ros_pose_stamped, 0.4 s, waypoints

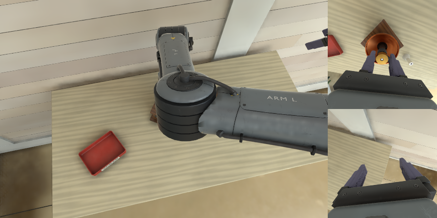R 338 -255 266, 49 -2 -87, 8 -100 6, 94. L 487 353 207, 0 0 -100, -30 -96 0, 40. Base. Camera 165 598 955, 34 -22 -92, -55 -84 0
right_pose: {position: {x: 0.3384, y: -0.2550, z: 0.2656}, orientation: {x: 0.967, y: 0.045, z: 0.251, w: 0.020}}
right_gripper: {position: 0.0940}
left_pose: {position: {x: 0.4865, y: 0.3528, z: 0.2071}, orientation: {x: -0.989, y: 0.149, z: 0.000, w: 0.002}}
left_gripper: {position: 0.0398}
base: {forward: 0.0000, left: 0.0000, turn_left: 0.000}

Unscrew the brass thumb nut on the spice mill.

right_pose: {position: {x: 0.3387, y: -0.2549, z: 0.2664}, orientation: {x: 0.966, y: 0.045, z: 0.253, w: 0.022}}
left_pose: {position: {x: 0.4865, y: 0.3529, z: 0.2066}, orientation: {x: -0.845, y: 0.535, z: 0.001, w: 0.001}}
base: {forward: 0.0000, left: -0.0001, turn_left: 0.000}
